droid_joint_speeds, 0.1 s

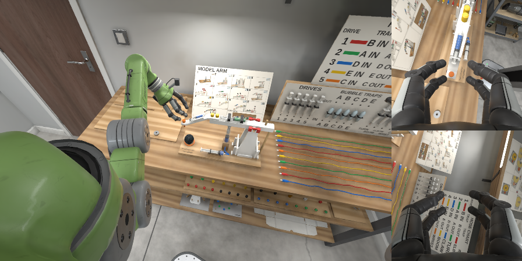R joints 26 30 58 46 99 -111 -14, 698 -248 494, 67 66 -34, 15 33 93, 46, tips 18 -31 146, 18 31 146, -18 31 146, -18 -31 146. L joints 35 27 66 11 97 -145 63, 577 366 232, 18 -59 -79, -89 -44 12, 40, tips 18 28 147, 18 -28 147, -18 -28 147, -18 28 147. Torso joints 769. Base. Head 29 49. Camera 103 38 763, 58 32 -75, 48 -88 0

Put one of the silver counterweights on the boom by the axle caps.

[0.00, 0.00, 0.00, 0.00, 0.00, 0.00, 0.00, 0.63, 0.000, 0.000, 0.000, 0.000, 0.000, 0.000, 0.000, 0.000, 0.000, 0.000, 0.000, 0.000, 0.15, 0.12, -0.29, 0.03, -0.83, 0.27, 0.45, 0.67, 0.000, 0.000, 0.000, 0.000, 0.000, 0.000, 0.000, 0.000, 0.000, 0.000, 0.000, 0.000, 0.000, 0.000, 0.000, 0.00, 0.00, 0.00]
